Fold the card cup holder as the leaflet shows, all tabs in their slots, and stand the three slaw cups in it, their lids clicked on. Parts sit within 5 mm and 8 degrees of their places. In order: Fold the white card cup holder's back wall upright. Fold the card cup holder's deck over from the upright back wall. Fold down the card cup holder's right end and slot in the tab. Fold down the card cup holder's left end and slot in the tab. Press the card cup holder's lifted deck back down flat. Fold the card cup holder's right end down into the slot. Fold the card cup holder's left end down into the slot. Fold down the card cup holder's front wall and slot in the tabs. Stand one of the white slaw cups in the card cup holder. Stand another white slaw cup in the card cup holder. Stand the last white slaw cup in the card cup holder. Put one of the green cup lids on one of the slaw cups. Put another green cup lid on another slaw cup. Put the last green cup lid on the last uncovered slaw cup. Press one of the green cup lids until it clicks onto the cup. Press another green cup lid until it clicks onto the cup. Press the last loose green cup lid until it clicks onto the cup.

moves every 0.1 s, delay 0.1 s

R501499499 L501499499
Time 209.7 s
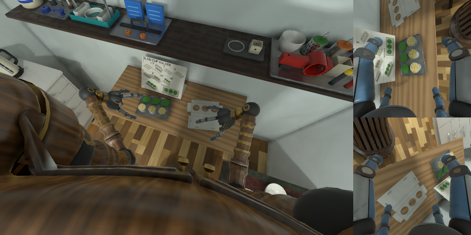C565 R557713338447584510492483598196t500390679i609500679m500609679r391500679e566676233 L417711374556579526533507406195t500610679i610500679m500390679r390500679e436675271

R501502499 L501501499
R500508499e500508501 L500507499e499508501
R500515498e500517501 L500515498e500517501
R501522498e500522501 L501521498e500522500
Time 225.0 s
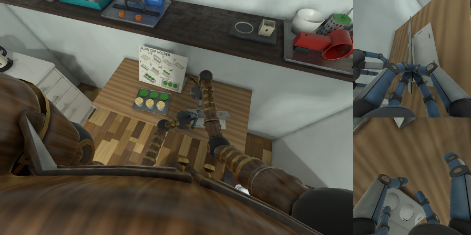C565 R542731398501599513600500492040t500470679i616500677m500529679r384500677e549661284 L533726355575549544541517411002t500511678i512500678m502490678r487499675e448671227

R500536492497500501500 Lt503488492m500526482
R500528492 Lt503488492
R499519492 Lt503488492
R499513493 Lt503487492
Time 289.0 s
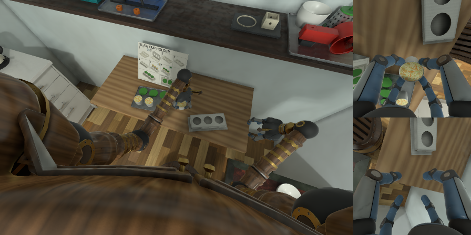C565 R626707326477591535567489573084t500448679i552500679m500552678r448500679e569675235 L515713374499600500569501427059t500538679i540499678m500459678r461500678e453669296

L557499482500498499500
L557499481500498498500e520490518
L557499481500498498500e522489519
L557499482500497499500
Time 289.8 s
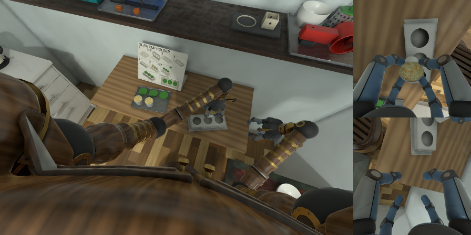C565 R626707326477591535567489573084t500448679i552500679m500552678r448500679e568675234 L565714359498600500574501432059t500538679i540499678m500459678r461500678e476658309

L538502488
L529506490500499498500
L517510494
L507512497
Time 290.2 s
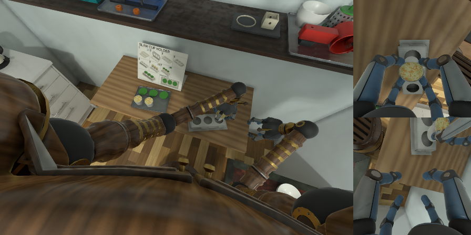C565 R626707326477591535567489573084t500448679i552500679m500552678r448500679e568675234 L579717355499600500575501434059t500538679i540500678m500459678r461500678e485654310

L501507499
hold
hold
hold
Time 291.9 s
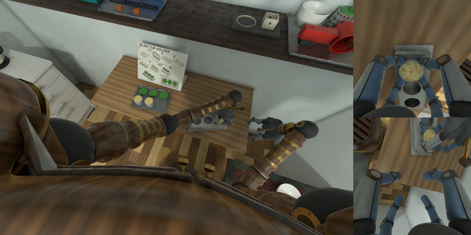C565 R626707326477591535567489573084t500448679i552500679m500552678r448500679e568675234 L579731355500600500575500434059t500538679i540499678m500459678r461500678e486654309

hold
L498499500
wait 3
L498500499t500492497i489500496m500511496r511500496
Lt500501500i499500500m500501500r501500500
Li501500500m500499500r499500500
Lt500501500i501500500m500499500r499500500
Lt500502500i502500500m500498500r498500500
Lt500502500i502500500m500497500r498500500
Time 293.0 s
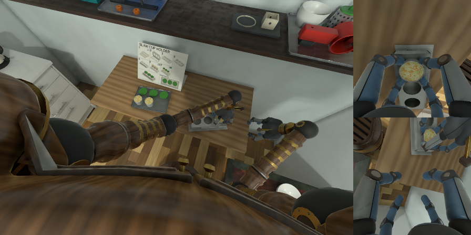C565 R626707326477591535567489573084t500448679i552500679m500552678r448500679e568675234 L579731355500600500575500434064t500540679i542500678m500457678r459500679e485654309

Lt500511500i509500500m500490500r491500500
Lt500518500i517500500m500483500r484500500
Lt500525499i525500500m500476500r477500500
Lt500520498i524501499m500477499r478500499
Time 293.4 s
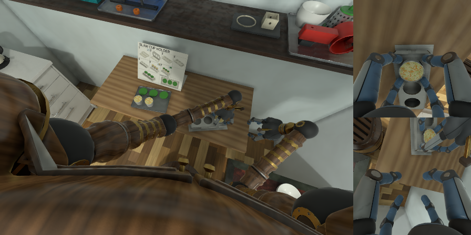C565 R626707326477591535567489573084t500448679i552500679m500552678r448500679e568675235 L579731355500600500575500434096t500558679i556500678m500442678r445500679e485654309

Lt500506500i519501499m500481499r483499499
Lt500497500i512501499r495500499
Lt500494501i500500501m500501501r504500501
Li491500501m500506501r507500501
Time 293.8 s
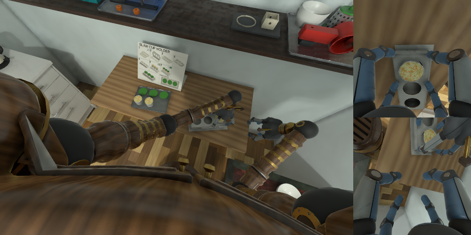C565 R626707326477591535567489573084t500448679i552500679m500552678r448500679e568675234 L579731355500600500575500434118t500563678i574500678m500425678r432500678e485654309

Li489500501m500509501r507500501
Li491500501m500508501r506500501
Lm500507500r504500500
Li493499500m500505500
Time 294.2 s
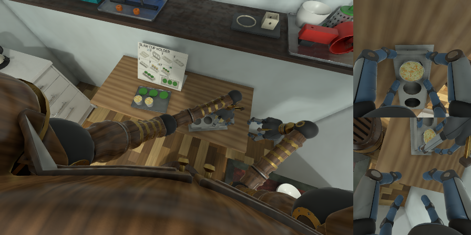C565 R626707326477591535567489573084t500448679i552500679m500552678r448500679e568675234 L579731355500600500575500434107t500562679i567500679m500435679r438500679e485654309

Li492500499m500502500
Li492500499m500502500r500500499
Lr499500500
Li497500500
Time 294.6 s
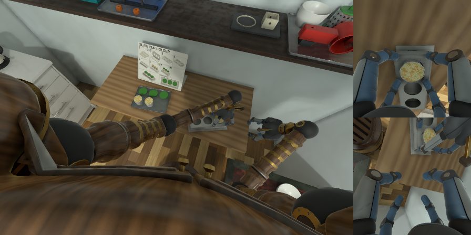C565 R626707326477591535567489573084t500448679i552500679m500552678r448500679e568675234 L579731355500600500575500434105t500562679i559500678m500437679r439500678e485654309

L499492499i501500500
L499478499m499502500
L489468503i503500500m500501500
L473468507
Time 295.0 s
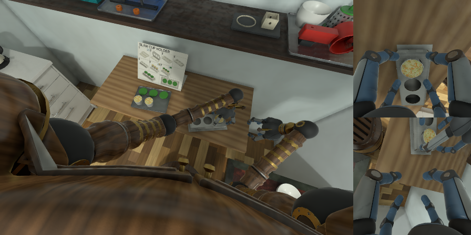C565 R626707326477591535567489573084t500448679i552500679m500552678r448500679e568675234 L577723355500600500575500434104t500562679i560500678m500438679r439500679e483655309

L457477511
L446489515
L441498516e466514492
L441500516e468513491
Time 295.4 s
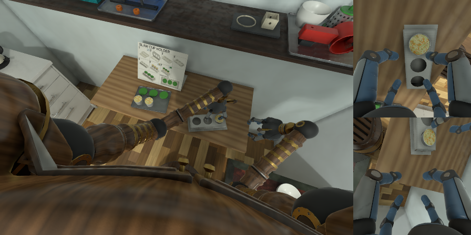C565 R626707326477591535567489573084t500448679i552500679m500552678r448500679e568675234 L557717361501600500575499434104t500562679i561500678m500438679r439500679e469662305

L441500516
L441500516
L440500516
L440500517500499502500
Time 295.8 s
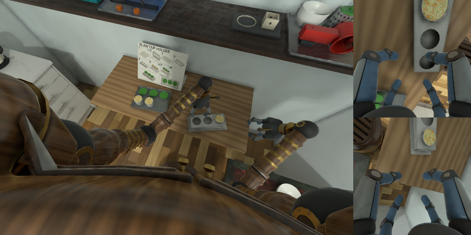C565 R626707326477591535567489573084t500448679i552500679m500552678r448500679e568675235 L531717368501600500575499434104t500562679i561500678m500438679r439500679e457668297

L440500516
L440500516
L440500516
L441500516
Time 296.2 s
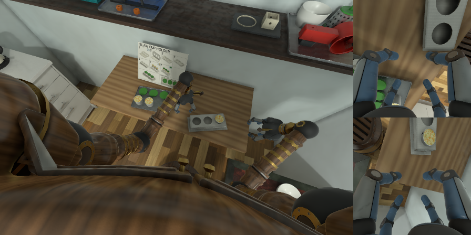C565 R626707326477591535567489573084t500448679i552500679m500552678r448500679e569675235 L506717376501600500575499434104t500562679i561500678m500438679r439500679e450671291

L440500516
L440499517
L441500516
L441500516e486499503
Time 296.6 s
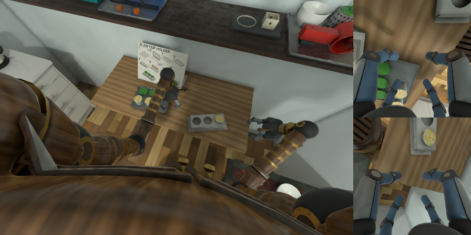C565 R626707326477591535567489573084t500448679i552500679m500552678r448500679e569675235 L480717383500600500575500434104t500562679i561500678m500438679r439500679e445672288

L441499516e485498506
L442499516
L447501515
L453502513
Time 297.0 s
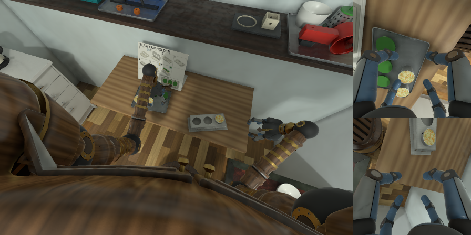C565 R626707326477591535567489573084t500448679i552500679m500552678r448500679e569675235 L456717390500600500575499434104t500562679i561500678m500438679r439500679e440671290

L465506509
L480511505
L491511501
L497505499
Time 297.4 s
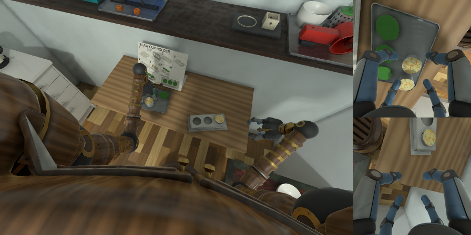C565 R626707326477591535567489573084t500448679i552500679m500552678r448500679e569675234 L445721393500600499575500434103t500562679i561500678m500438679r439500679e437670291

L499501499
hold
L500499499
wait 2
L501499499
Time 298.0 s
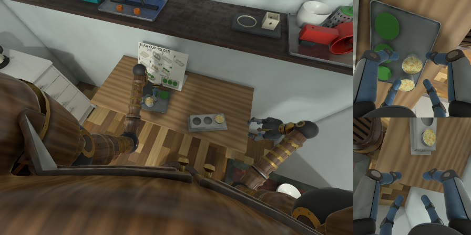C565 R626707326477591535567489573084t500448679i552500679m500552678r448500679e569675235 L445722393500600500575500434103t500562679i561500678m500438679r439500679e437671291

hold
hold
hold
L499510499500509500500t500495500i495500500m500505500r506500500
L498519499500516500500t500489500i489500500m500511500r511500500
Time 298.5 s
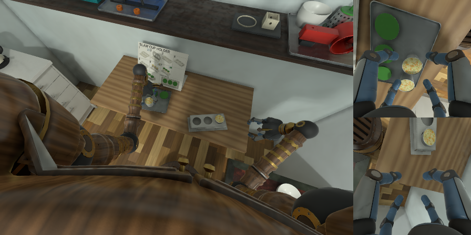C565 R626707326477591535567489573084t500448679i552500679m500552678r448500679e569675235 L445722393500600500574500433103t500562679i561500678m500439679r439500679e437671291

L498519499500512500500t500488500i489500500m500512500r512500500
L499514499t500488500i489500500m500512500r512500500
L500508499t500488500i489500500m500512500r512500500
L500502499t500488500i489500500m500512500r512500500
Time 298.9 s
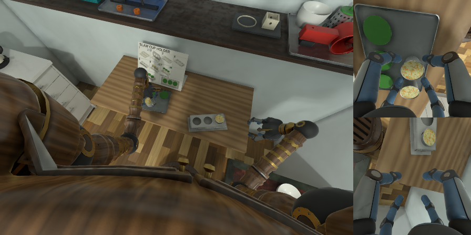C565 R626707326477591535567489573084t500448679i552500679m500552678r448500679e569675235 L445730393499600499564500423076t500547679i549500678m500452679r452500679e438671290

Lt500495500i489500500m500511500r506500500
Lt500501500i496500501m499500500r498500500
Lt500496499i498500499m500505498r505500498
Lt500489497i490500496m500513495r515500495
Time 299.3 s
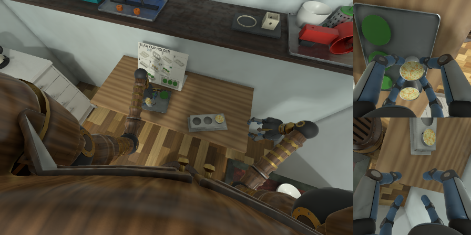C565 R626707326477591535567489573084t500448679i552500679m500552678r448500679e569675235 L445730393499600500564500423064t500542679i541500679m500458680r457500679e438671290

L499500499t500484494i482500492m501521492r523500491
Lt500483493i479500491m500524490r524500490
Lt500484493
hold
L500497499
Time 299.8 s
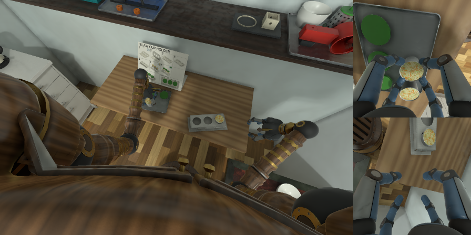C565 R626707326477591535567489573084t500448679i552500679m500552678r448500679e569675235 L445730393499600500564500423060t500539679i540500678m500459679r460500679e438671290

L500485499
L502472499
L511461496
L522459491500499500500
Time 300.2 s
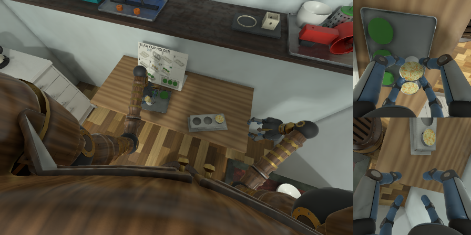C565 R626707326477591535567489573084t500448679i552500679m500552678r448500679e569675234 L447720392500600500564500423060t500539679i540500678m500459679r460500679e438671290

L539473485500498500500
L553491480499498500500
L559499478499498500500
L558500478500498500500
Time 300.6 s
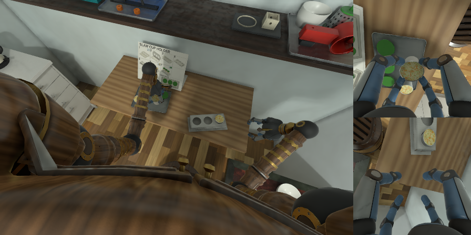C565 R626707326477591535567489573084t500448679i552500679m500552678r448500679e569675235 L468713385499600500566501425060t500539679i540500678m500459679r460500678e443672288

L558500478500498499500e509501498
L558500478500498499500e508500502
L557499479500498499500
L558499478500498499500
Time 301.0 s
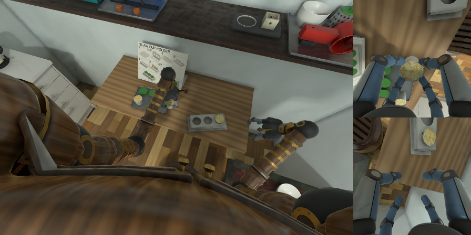C565 R626707326477591535567489573084t500448679i552500679m500552678r448500679e569675235 L493713376499600500569501428060t500539679i540500678m500459679r460500678e447672288

L558499478500498499500
L558500478500498499500
L557499479500498499500
L557499479500498499500
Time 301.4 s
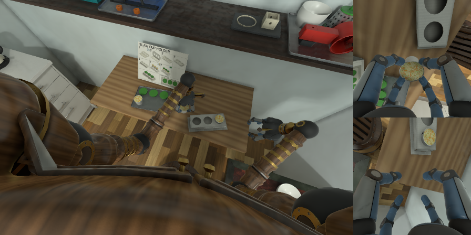C565 R626707326477591535567489573084t500448679i552500679m500552678r448500679e568675235 L519713367498600500571501430060t500539679i540500678m500459679r460500678e453670292

L557499479500498499500
L556499479500498498500
L552499481500498498500e520489518
L547500483500498499500
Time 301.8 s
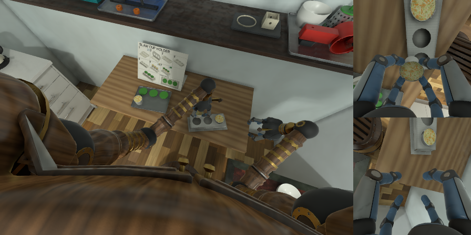C565 R626707326477591535567489573084t500448679i552500679m500552678r448500679e568675235 L544714358498600500574501433060t500539679i540500678m500459679r460500678e462666299

L538503486m499523490r522501491
L530506488500499498500
L518510493
L507512497
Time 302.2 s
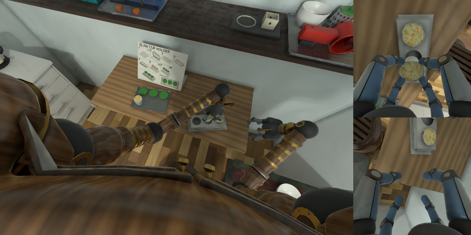C565 R626707326477591535567489573084t500448679i552500679m500552678r448500679e568675234 L558717353499600500575501434060t500539679i540500678m500459679r460500678e469663302

L501507499
hold
hold
hold
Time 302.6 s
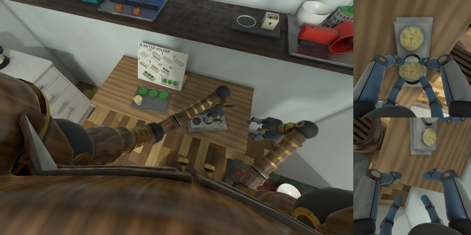C565 R626707326477591535567489573084t500448679i552500679m500552678r448500679e568675234 L559719353500600500575500434060t500539679i540500678m500459679r460500678e469664302

hold
hold
L498499500
L497499500
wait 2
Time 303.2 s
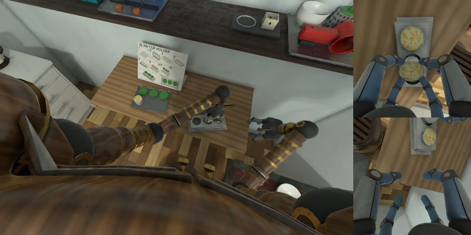C565 R626707326477591535567489573084t500448679i552500679m500552678r448500679e568675234 L558719353500600500575500434060t500539679i540500678m500459679r460500678e469664302

hold
L500507498
L501515497r522499491
L500519498
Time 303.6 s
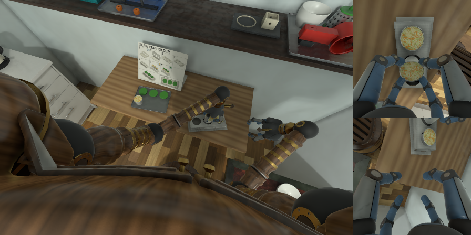C565 R626707326477591535567489573084t500448679i552500679m500552678r448500679e568675235 L559722353500600500575500434060t500539679i540500678m500459679r460500678e469664301

L499519499
L498516499
L499511499
L499507499
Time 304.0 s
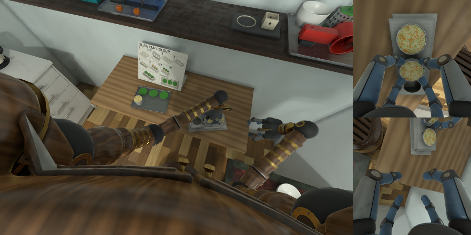C565 R626707326477591535567489573084t500448679i552500679m500552678r448500679e568675234 L559730353499600500575500434060t500539679i540500678m500459679r460500678e469664300

L499504499
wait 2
L499501499t500492497i489501496m500512496r511500496
Lt500499500i499500500m500501500r501500500
Lt500501500i501500500m500499500r499500500
